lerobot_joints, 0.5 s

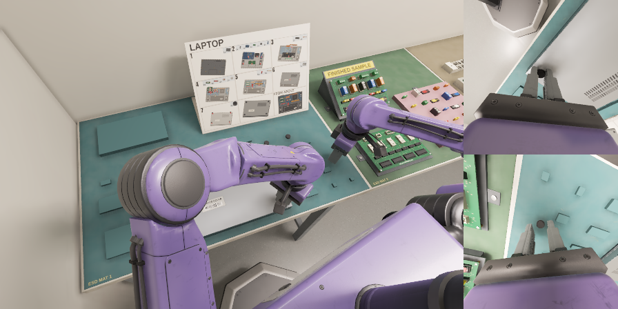R joints 111 99 62 134 -63 -106 51, 344 -364 35, 0 0 -100, -32 95 0, 28. L joints 125 -11 63 103 -40 -63 41, 306 -120 38, 0 -1 -100, 95 32 0, 16. Torso joints 717. Base. Camera 149 166 712, 46 -29 -84, -51 -86 2
{"right_j1.pos": 111.4, "right_j2.pos": 98.9, "right_j3.pos": 62.4, "right_j4.pos": 134.0, "right_j5.pos": -63.2, "right_j6.pos": -106.1, "right_j7.pos": 50.9, "right_grip.pos": 30, "left_j1.pos": 124.7, "left_j2.pos": -11.4, "left_j3.pos": 63.3, "left_j4.pos": 102.9, "left_j5.pos": -40.2, "left_j6.pos": -63.3, "left_j7.pos": 40.9, "left_grip.pos": 17, "t1.pos": 716.8, "forward.pos": 0.0, "left.pos": 0.0, "turn_left.pos": 0.0}

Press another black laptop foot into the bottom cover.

{"right_j1.pos": 110.3, "right_j2.pos": 98.3, "right_j3.pos": 60.1, "right_j4.pos": 133.1, "right_j5.pos": -66.8, "right_j6.pos": -102.4, "right_j7.pos": 48.6, "right_grip.pos": 30, "left_j1.pos": 123.4, "left_j2.pos": -12.7, "left_j3.pos": 61.8, "left_j4.pos": 102.1, "left_j5.pos": -41.5, "left_j6.pos": -61.7, "left_j7.pos": 40.6, "left_grip.pos": 0, "t1.pos": 715.4, "forward.pos": 0.0, "left.pos": 0.0, "turn_left.pos": 0.0}
